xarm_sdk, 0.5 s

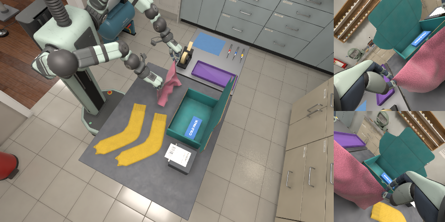R 566 -59 192, 13 11 -99, 99 -8 12, 0, tips 13 33 103, 14 46 104, 6 38 53, -9 36 47. L 583 155 190, 11 -12 -99, -99 9 -12, 0, tips 13 -35 102, 14 -48 104, 5 -37 53, -8 -36 47. Base. Camera 748 -533 929, -11 43 -89, 94 35 5
right.set_servo_cartesian([566.0, -58.9, 191.8, 173.0, -6.6, 86.0])
right.set_gripper_position(0)
right.move_thumb(13.1, 33.5, 102.9)
right.move_index(14.0, 46.2, 104.1)
right.move_middle(5.6, 38.0, 52.9)
right.move_ring(-8.7, 35.9, 47.2)
left.set_servo_cartesian([582.8, 155.1, 189.5, -173.1, -6.2, -95.7])
left.set_gripper_position(0)
left.move_thumb(13.1, -35.1, 102.5)
left.move_index(13.6, -48.0, 103.9)
left.move_middle(5.5, -37.4, 52.9)
left.move_ring(-8.3, -35.9, 47.4)
base.move(0.0, 0.0, 0.0)

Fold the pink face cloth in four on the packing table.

right.set_servo_cartesian([498.1, -53.5, 137.7, 177.3, -6.3, 85.5])
right.move_thumb(13.7, 37.4, 101.7)
right.move_index(14.7, 41.3, 102.3)
right.move_middle(5.6, 37.5, 53.4)
right.move_ring(-8.7, 35.7, 47.5)
left.set_servo_cartesian([515.0, 160.7, 136.0, -177.2, -6.1, -95.2])
left.move_thumb(13.2, -37.4, 101.5)
left.move_index(13.8, -45.4, 102.8)
left.move_middle(5.4, -37.5, 52.9)
left.move_ring(-8.3, -35.9, 47.3)
base.move(0.1, 0.0, 0.0)
